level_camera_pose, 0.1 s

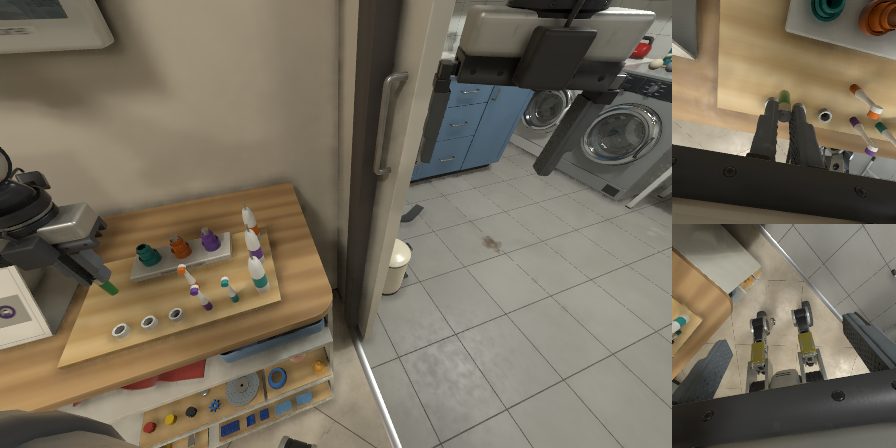R 162 135 245, 0 100 0, 98 0 -22, 110. L -389 336 226, 0 100 0, 94 0 33, 13. Base. Camera 1303, 0 70 71, 100 0 0
R541534311500600500598500478110 L403584307500600500594500533013 B500500500

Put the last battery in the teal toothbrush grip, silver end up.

L402581318500600500594500533000
